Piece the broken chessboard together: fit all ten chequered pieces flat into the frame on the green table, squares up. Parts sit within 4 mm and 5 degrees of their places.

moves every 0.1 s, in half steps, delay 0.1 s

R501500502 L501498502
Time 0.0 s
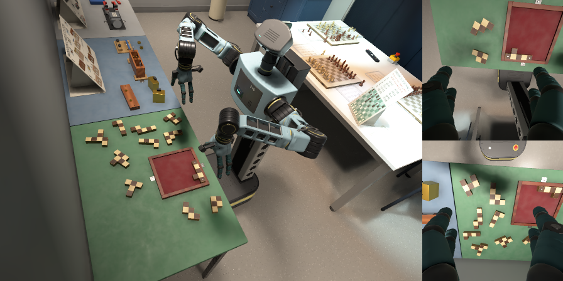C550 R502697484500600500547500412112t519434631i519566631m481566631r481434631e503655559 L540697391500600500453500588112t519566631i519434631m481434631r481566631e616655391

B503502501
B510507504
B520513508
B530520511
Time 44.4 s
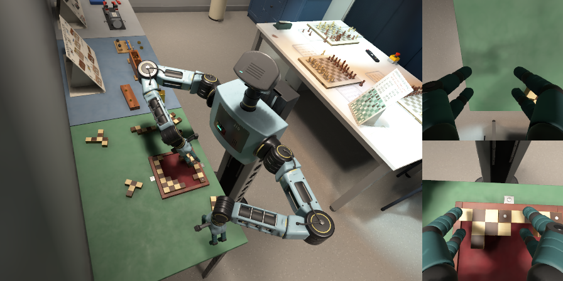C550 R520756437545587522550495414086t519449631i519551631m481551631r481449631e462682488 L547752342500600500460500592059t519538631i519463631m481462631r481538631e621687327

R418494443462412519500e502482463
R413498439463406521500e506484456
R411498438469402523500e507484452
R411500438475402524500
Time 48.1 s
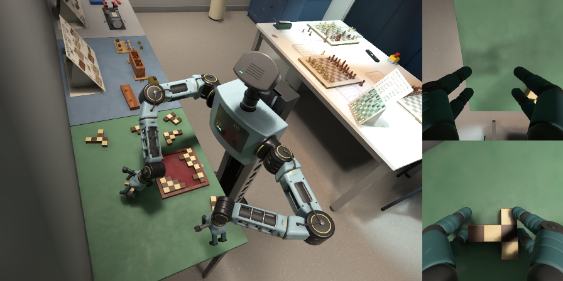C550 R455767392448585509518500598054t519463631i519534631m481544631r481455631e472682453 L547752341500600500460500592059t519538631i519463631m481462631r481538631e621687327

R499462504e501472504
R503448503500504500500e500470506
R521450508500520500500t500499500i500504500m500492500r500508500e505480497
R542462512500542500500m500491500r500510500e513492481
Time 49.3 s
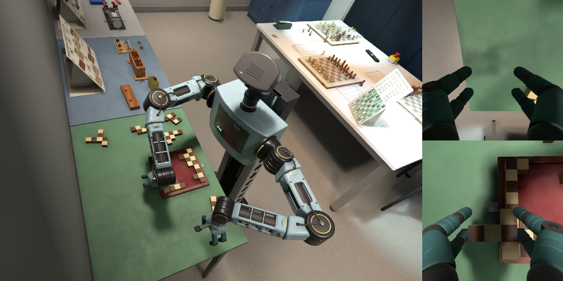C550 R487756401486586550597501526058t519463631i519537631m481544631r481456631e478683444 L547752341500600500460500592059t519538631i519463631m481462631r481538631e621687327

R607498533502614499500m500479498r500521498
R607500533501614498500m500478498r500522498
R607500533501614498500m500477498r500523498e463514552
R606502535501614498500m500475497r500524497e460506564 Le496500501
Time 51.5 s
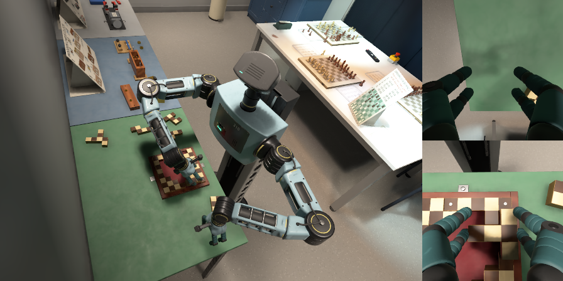C550 R527760412548585522541501409058t519463631i519537631m481543631r481457631e466686463 L547752341500600500460500592059t519538631i519463631m481462631r481538631e621687327

R501504502
R501504502m500456489r500544489
R499506502r500545489
R499512504m500455488r500545488
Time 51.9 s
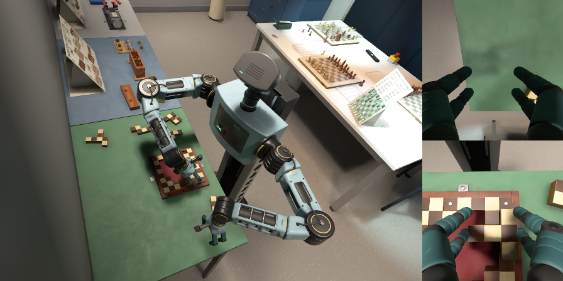C550 R527761412548585522541501409058t519463631i519537631m481543631r481457631e467687463 L547752341500600500460500592059t519538631i519463631m481462631r481538631e621687327

R499514504m500454488r500546488
R501514504
R501512504
R501510502
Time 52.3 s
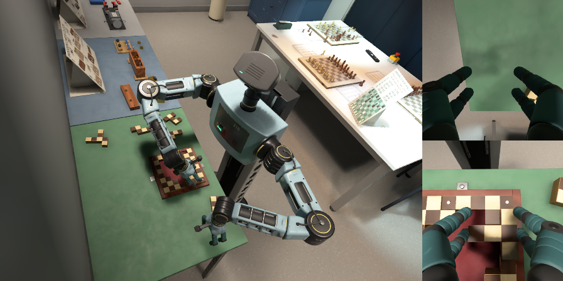C550 R527763413548585522541501409058t519463631i519537631m481543631r481457631e467688463 L547752341500600500460500592059t519538631i519463631m481462631r481538631e621687327

R499508502
R501506502
R501504502
hold
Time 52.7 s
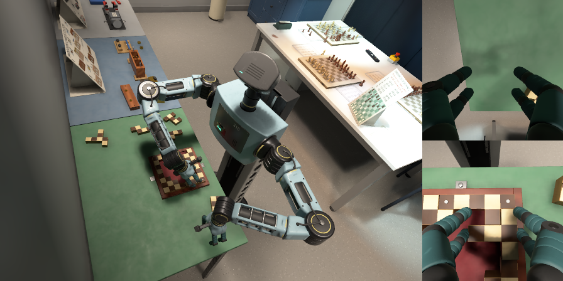C550 R527765413548585522541501409058t519463631i519537631m481543631r481457631e467689463 L547752341500600500460500592059t519538631i519463631m481462631r481538631e621687327

hold
hold
R499500502t500486499i500514499m500465495r500535495
Rt500486500i500514500m500466496r500533496
Rm500468497r500532497
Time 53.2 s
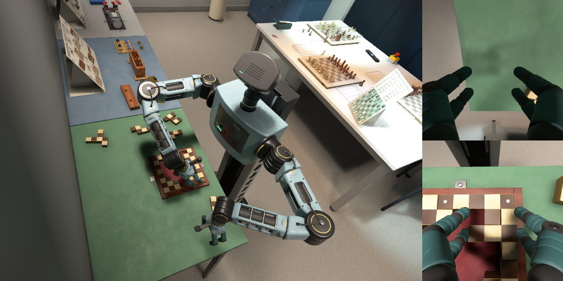C550 R527765412548585522541500409076t519453631i519545631m481544631r481456632e467689463 L547752341500600500460500592059t519538631i519463631m481462631r481538631e621687327

Rm500469497r500531497
R501500502m500470497r500530497
Rm500472497r500529497
Rm500473498r500527498
Rm500475498r500526498
Rm500476499r500525498
Rm500478499r500524498
Rm500479499r500522498
Rm500480499r500521499
R501502502500500500500m500482499r500520499
Rm500483499r500518499
Rm500485499r500517499
Rm500486500r500516499
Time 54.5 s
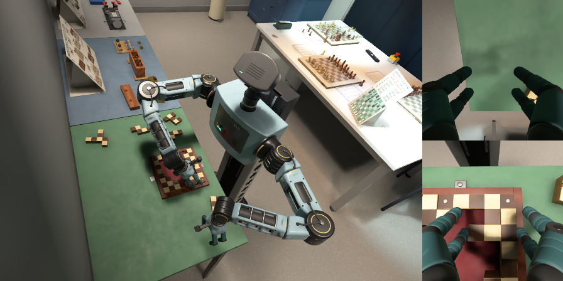C550 R527765412548585521540500409085t519449631i519551631m481544632r481455632e467689463 L547752341500600500460500592059t519538631i519463631m481462631r481538631e621687327

Rm500488500r500515499
Rm500489500r500513499
Rm500490500r500512499
Rm500492500r500511499
Rm500493499r500510499
Rm500494499r500509499
Rm500495500r500507500
Rm500496500r500506500
Rm500497500r500505500
Rm500498500r500503500
Rm500499500r500502500
Rm500501500r500501500
Rr500500501
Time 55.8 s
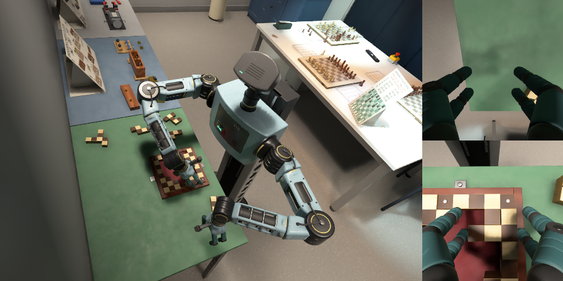C550 R527765412548585521540500409085t519449631i519551631m481546631r481455631e467689463 L547752341500600500460500592059t519538631i519463631m481462631r481538631e621687327

Rm500502500r500499501
Rm500503500r500498500
Rm500504500r500498500
Rm500504500r500497500
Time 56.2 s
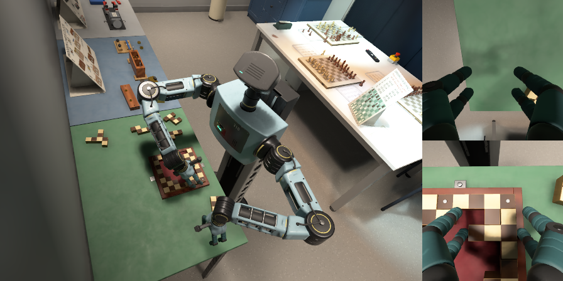C550 R527765412548585521540500409085t519449631i519551631m481549631r481452632e467689463 L547752341500600500460500592059t519538631i519463631m481462631r481538631e621687327

Rm500504500r500496500
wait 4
R501496502e501490496 L501494502
R501486502e501482496 L501486502e496486499
R499472502e501470498 L501472502e496470499
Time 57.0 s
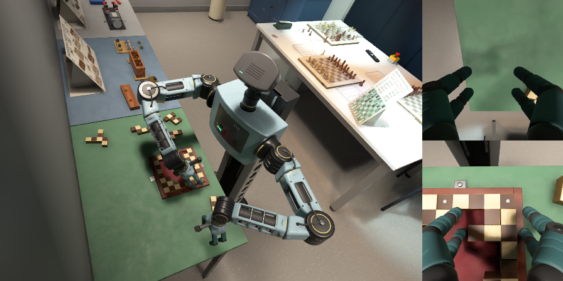C550 R527765412548585521541500409085t519449631i519551631m481551631r481449632e467688462 L547752341500600500460500592059t519538631i519463631m481462631r481538631e621687327

R501458502e500458500 L499458504e494456498
R499444502e500446500 L499444504e496446499
R501432502e499438502 L499430502e496440499
R501428502e499436502 L501426502e498438499
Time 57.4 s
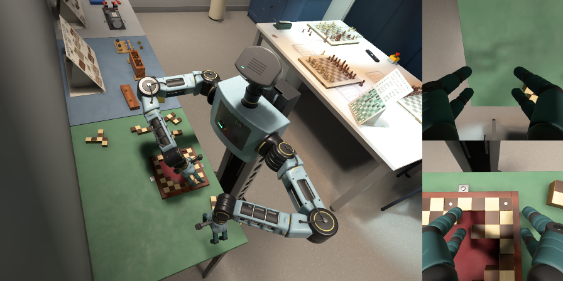C550 R527757412548585521541500409085t519449631i519551631m481551631r481449632e467680463 L547745341500600500460500592059t519538631i519463631m481462631r481538631e621678327

R501434502e499438502 L501432502e498438499
R499438502e500440500 L501438504e496440499
R499438502e500440500 L501438502e496440499
R499440504e500442500 L499440502e496440499
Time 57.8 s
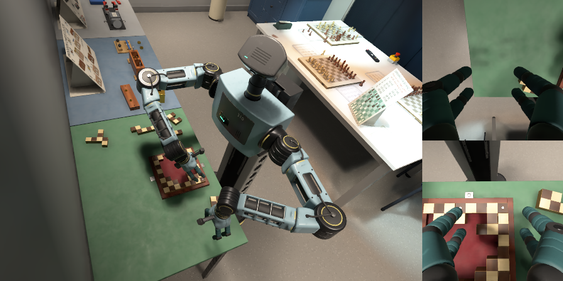C550 R527746412548585521540500409085t519449631i519551631m481551631r481449632e467669463 L547733341500600500460500592059t519538631i519463631m481462631r481538631e621668327

R501442504e500442500 L501440502e496440499
R501442504e500442500 L501440502e496440499
R501440502e500442500 L501438504e496440499
R501440502e500442500 L499440504e496440499
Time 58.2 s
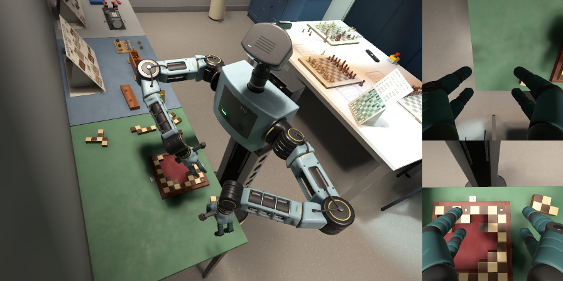C550 R527736412548585521540500409085t519449631i519551631m481551631r481449632e467659463 L547723341500600500460500592059t519538631i519463631m481462631r481538631e622658327

R499446502e501446498 L499446502e494442498
R499458502e501454496 L499460502e494450498
Re501470496 L501474502e496468499
hold
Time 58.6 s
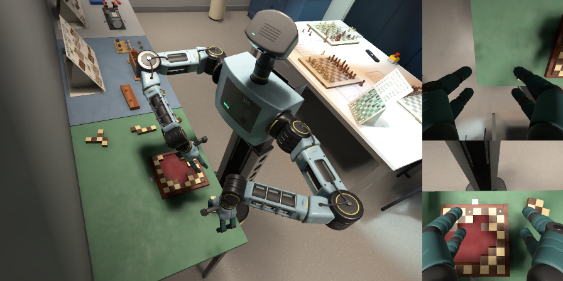C550 R527728412548585521540500409085t519449631i519551631m481551631r481449632e467651462 L547715341500600500460500592059t519538631i519463631m481462631r481538631e621649327

hold
hold
R491504526t500501500i500499500m500499500r500501500
R479514554t500511500i500489500m500489500r500510500
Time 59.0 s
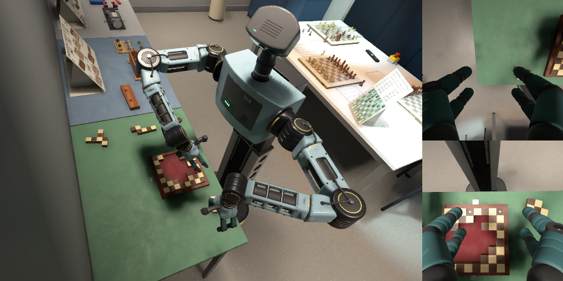C550 R527727412548585521541500409085t519449631i519551631m481551631r481449632e467651463 L547714341500600500460500592059t519538631i519463631m481462631r481538631e621649327

R463530589
R454542616t500510500i500490500m500489500r500510500e477506599
R447552633t500501500i500497500m500496500r500503500e481506615
R444558636t500506499i500491499m500490499r500509499e489512623
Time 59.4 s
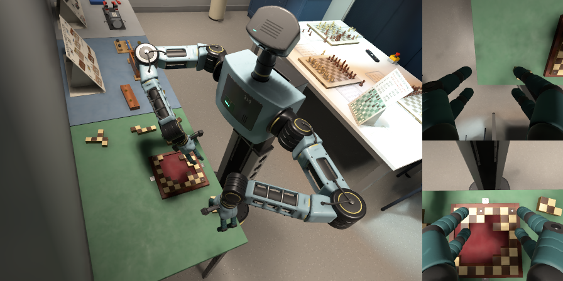C550 R521733427548585521540500408065t519460632i519541632m481541631r481459632e463651479 L547714341500600500460500592059t519538631i519463631m481462631r481538631e621649327

R444560636t500501500i500499500m500499500r500501500e501528635
R444562636t500505499i500493499m500493499r500506499e514540645
R444564638t500499500i500502500m500502500r500499500e531548652
R445568641
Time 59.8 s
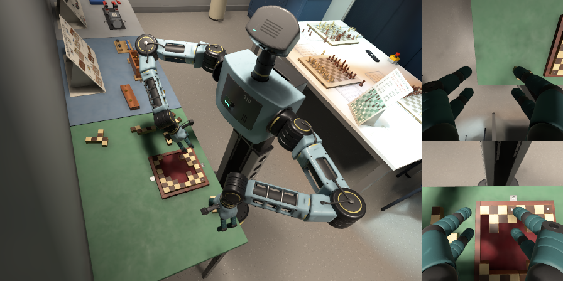C550 R511743449549585520540499408057t519463631i519536631m481536631r481463631e464657503 L547714341500600500460500592059t519538631i519463631m481462631r481538631e621649327

R445570642e549528623
R446570637e548512604
R455558610e539510571
R469544576
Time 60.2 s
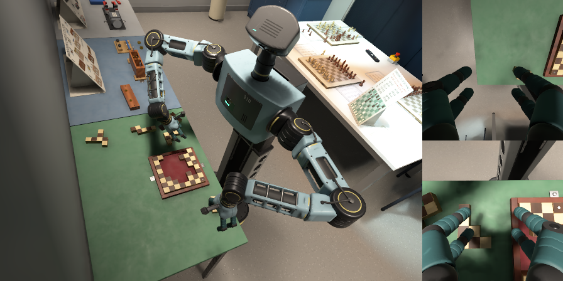C550 R502754471549585520540499408061t519462631i519538631m481538631r481462631e472661522 L547714342500600500460500592059t519538631i519463631m481462631r481538631e621649327

R482526543
hold
L502500501
hold
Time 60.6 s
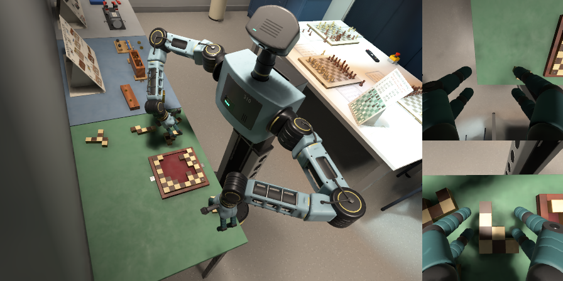C550 R499759479548585521540500409061t519462631i519538631m481538631r481462631e474661524 L547714342500600500460500592059t519538631i519463631m481462631r481538631e621649327

hold
R502516501499500502500
R500530500
R500540500
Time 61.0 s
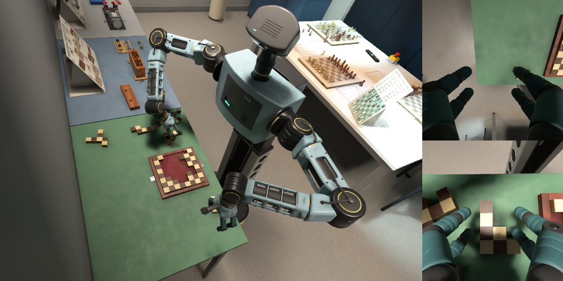C550 R499761479548585521540500409061t519462631i519538631m481538631r481462631e473662523 L547714342500600500460500592059t519538631i519463631m481462631r481538631e621649327

R500540500
R502530501
R502520501t500506500i500494500m500494500r500506500
Rt500512500i500488500m500488500r500512500
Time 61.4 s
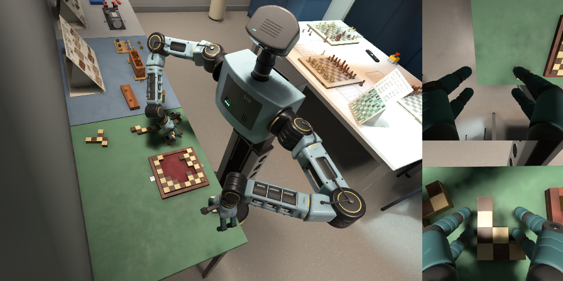C550 R499767479548585521540500409059t519462631i519538631m481538631r481462631e472664520 L547714342500600500460500592059t519538631i519463631m481462631r481538631e621649327

R499506502t500512500i500488500m500488500
R499502502t500501500i500498500m500498500r500503500
Rt500501499i500496499m500494499r500506499
Rt500502499i500494498m500490498r500510498
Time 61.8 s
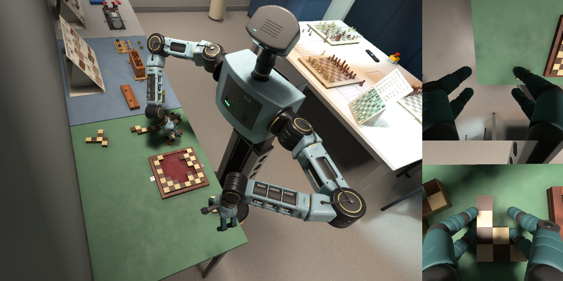C550 R499767479548585521540500409043t519470631i519530631m481533631r481468632e472665520 L547714342500600500460500592059t519538631i519463631m481462631r481538631e621649327

hold
R502500501t500506499i500492498m500487497r500512497
R502498501i500495499
R502492501m500487498r500512498
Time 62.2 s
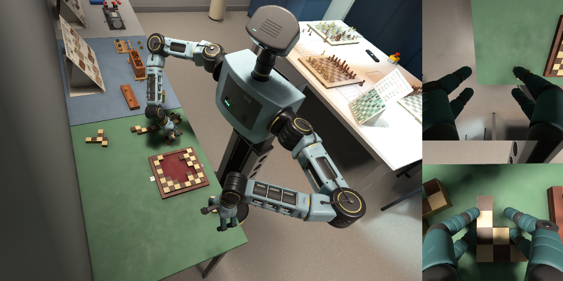C550 R499767479548585521540500409028t519477630i519521629m481531631r481469631e472665520 L547714342500600500460500592059t519538631i519463631m481462631r481538631e621649327

R502482501t500501500m500488498r500512498
R502464501
R503450497
R507448475
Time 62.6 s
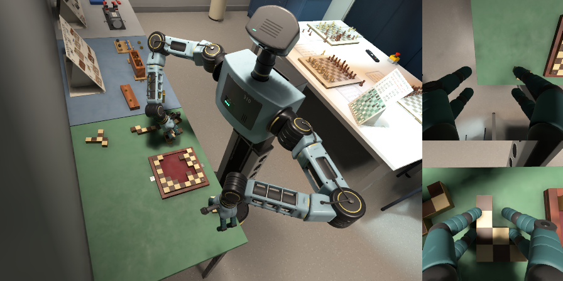C550 R499762478547586521540500409027t519477630i519520629m481531631r481469631e473663522 L547714342500600500460500592059t519538631i519463631m481462631r481538631e621649327

R515454446
R523468409
R529478377
R534490360499500502500
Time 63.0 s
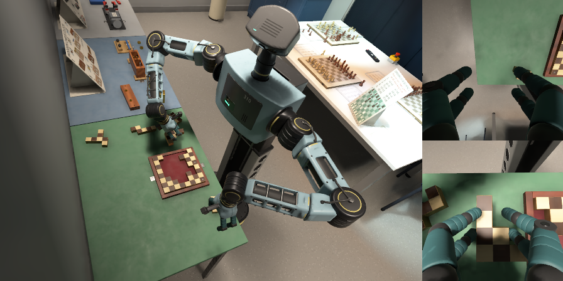C550 R502756463547586522541501409027t519477630i519520629m481531631r481469631e469664515 L547714342500600500460500592059t519538631i519463631m481462631r481538631e621649327

R536500359e469532371
R531510386498500501500
R523516421
R513514458
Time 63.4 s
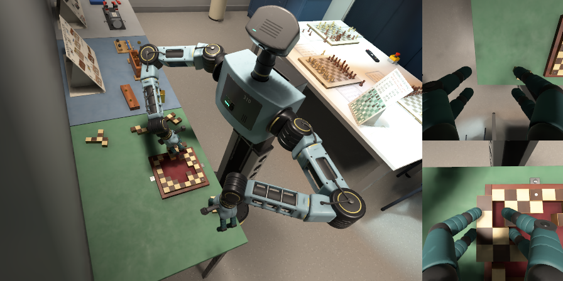C550 R506757445546586522541501409027t519477630i519520629m481531631r481469631e465669496 L547714341500600500460500592059t519538631i519463631m481462631r481538631e621649327

hold
hold
hold
hold
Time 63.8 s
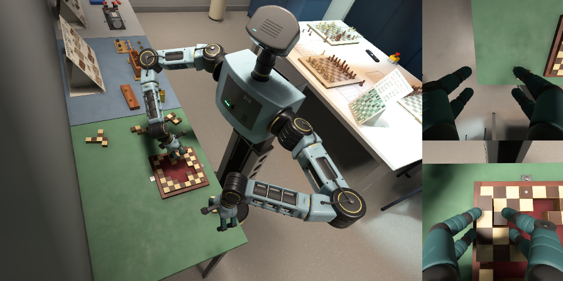C550 R507759443547586521541500409027t519477630i519520629m481531631r481469631e465670494 L547714342500600500460500592059t519538631i519463631m481462631r481538631e621649327

R501504502497500503500
R503508503496498507500
R503514503
R501516502497500503500
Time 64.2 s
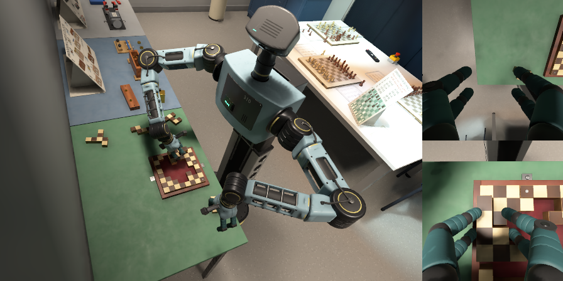C550 R507760443544587520541500409027t519477630i519520629m481531631r481469631e465670494 L547714341500600500460500592059t519538631i519463631m481462631r481538631e621649327

R502516501
R504514501
R504512499
R502510501
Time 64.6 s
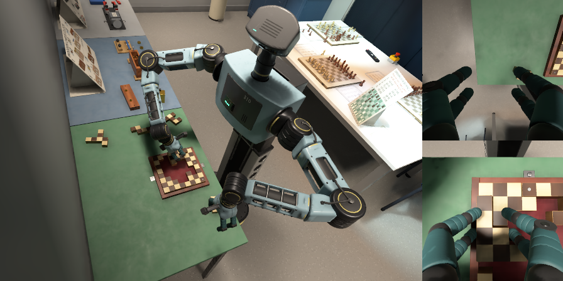C550 R508762443544588519541499409027t519477630i519520629m481531631r481469631e466671493 L547714341500600500460500592059t519538631i519463631m481462631r481538631e621649327

R502510501
R501510502
R501508502500502500500
R501506504
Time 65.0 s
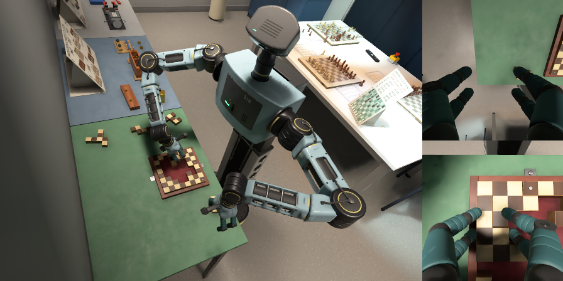C550 R508764443544588519541499409027t519477630i519520629m481531631r481469631e466672493 L547714341500600500460500592059t519538631i519463631m481462631r481538631e621649327

R501504504
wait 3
Rt500498500i500502500m500489498r500510498
Rt500493501i500508501m500496499r500504499
Rt500487501i500515502m500504500r500496500
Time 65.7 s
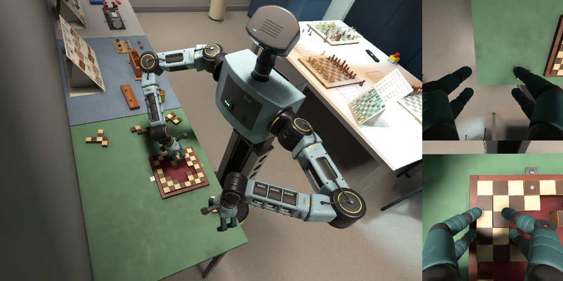C550 R508765443544588519540499409028t519476630i519521629m481532631r481469631e466673493 L547714341500600500460500592059t519538631i519463631m481462631r481538631e621649327

Rt500487501i500516502m500506500r500493500
Rm500506500r500493500
Rm500505500r500494500
Rm500502500r500498500
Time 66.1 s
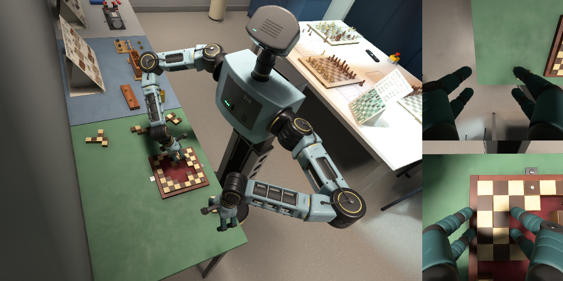C550 R508765443544588519540499409057t519463631i519536631m481537631r481463631e466673493 L547714341500600500460500592059t519538631i519463631m481462631r481538631e621649327

hold
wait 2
R502490501
R502478501
R502460501
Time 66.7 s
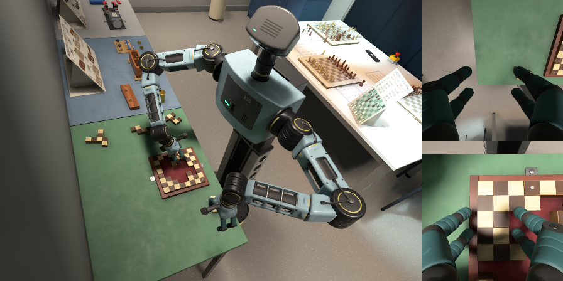C550 R508764443544588519540499409059t519462631i519537631m481538631r481462631e466672494 L547714341500600500460500592059t519538631i519463631m481462631r481538631e621649327

R500448506t500494500i500506500m500506500r500495500
R495454532500494500500t500486500i500514500m500513500r500487500e495470532
R491468564500488500500m500513500e500470552
R484484605502480501500e508468577
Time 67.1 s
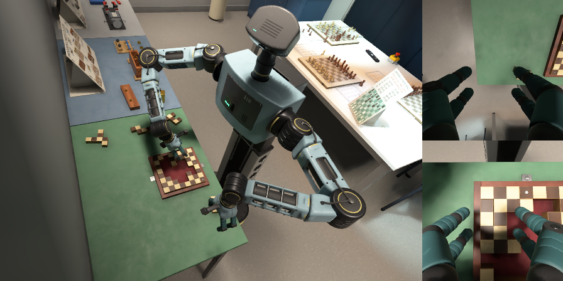C550 R507756447543588520543499410079t519451631i519547631m481547631r481453631e465667499 L547714341500600500460500592059t519538631i519463631m481462631r481538631e621649327

R479494637502474499500e520470601
R476500657502470499500e532468612
R478504666502468499500e548474621
R477506668505468497500e559476618
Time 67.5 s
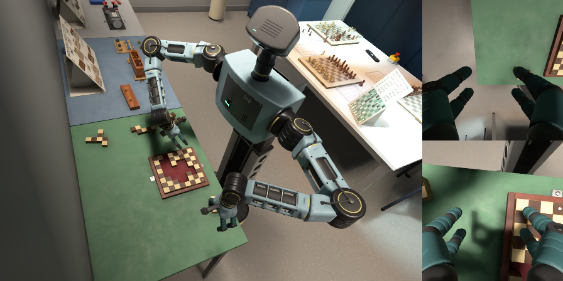C550 R503756468541588525554499416086t519449631i519551631m481551631r481449631e470662518 L547714342500600500460500592059t519538631i519463631m481462631r481538631e621649327

R477508668505468497500
R477510670507468498500
R476512663507468498500
R481514632507474498500
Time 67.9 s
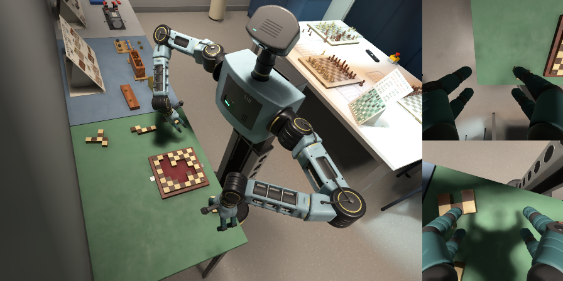C550 R499757499536587534570499428086t519449631i519551631m481551631r481449631e482658536 L547714342500600500460500592059t519538631i519463631m481462631r481538631e621649327

R487512594505480497500
R494508552
hold
R500502508
